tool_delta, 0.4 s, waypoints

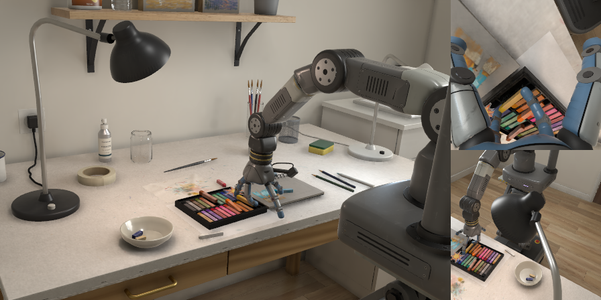R 108 538 1177, -4 100 5, -77 0 -64, 81, tips 0 -97 106, 96 0 108, 0 -2 116, -75 0 122. Camera 560, 2 31 95, 100 -5 0

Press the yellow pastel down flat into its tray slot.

R500500500500500500499t500499499i502500498m500501499r510500503
